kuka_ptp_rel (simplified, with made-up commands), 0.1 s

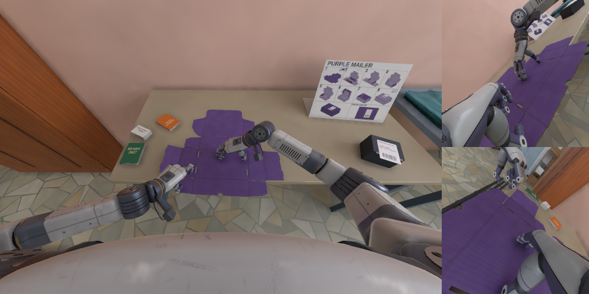R joints 41 32 -58 94 75 -62 -42, 491 -51 794, 1 2 -100, 9 100 2, 96, tips 15 -13 122, 21 106 124, 4 110 124, -13 107 122, -28 104 102. L joints 10 65 -59 138 -8 -42 59, 365 141 833, 27 -16 -95, -80 52 -32, 30, tips 16 -16 107, 16 -78 107, 6 -44 74, -10 -40 66, -21 -39 60. Torso joints 701. Base. Head 0 54. Camera 121 0 1403, 58 0 -81, 0 -100 0

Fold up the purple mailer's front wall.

R: GRIP(89.6)
R: SET_middle({middle_x 0.0, middle_y -1.0, middle_z 0.0})
L: PTP_REL {A1 -2.83, A2 -4.47, A3 -0.27, A4 -0.17, A5 -5.60, A6 -4.07, A7 1.18}
L: GRIP(29.7)
